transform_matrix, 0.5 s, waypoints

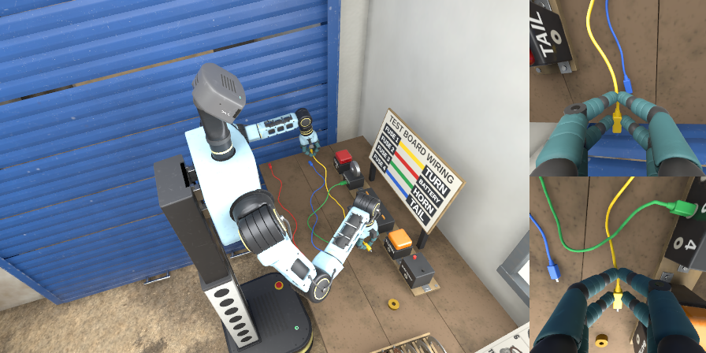R 444 -147 873, 5 0 -100, 99 12 5, 0, tips 19 -5 131, 19 7 132, -19 11 131, -19 -11 131. L 492 392 878, 16 3 -99, -96 23 -15, 0, tips 18 6 131, 19 -7 131, -19 -12 131, -19 11 131. Base. Camera 11 -684 1922, 15 69 -71, 93 -34 -14
right matrix: -0.119 0.992 0.051 0.444 0.993 0.119 0.002 -0.147 -0.004 0.051 -0.999 0.873; gripper: 0.000; thumb: 0.019 -0.005 0.131; index: 0.019 0.007 0.132; middle: -0.019 0.011 0.131; ring: -0.019 -0.011 0.131
left matrix: -0.224 -0.962 0.159 0.492 -0.972 0.231 0.030 0.392 -0.066 -0.148 -0.987 0.878; gripper: 0.000; thumb: 0.018 0.006 0.131; index: 0.019 -0.007 0.131; middle: -0.019 -0.012 0.131; ring: -0.019 0.011 0.131
base: 0.000 0.000 0.000

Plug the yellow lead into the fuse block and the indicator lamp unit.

right matrix: -0.673 0.718 0.181 0.407 0.737 0.671 0.082 -0.158 -0.063 0.189 -0.980 0.926; thumb: 0.018 0.021 0.114; index: 0.019 -0.031 0.102; middle: -0.019 -0.026 0.105; ring: -0.019 0.025 0.106
left matrix: -0.679 -0.550 0.486 0.446 -0.619 0.785 0.025 0.281 -0.396 -0.284 -0.873 0.918; thumb: 0.019 -0.021 0.114; index: 0.019 0.030 0.103; middle: -0.019 0.025 0.106; ring: -0.019 -0.026 0.105
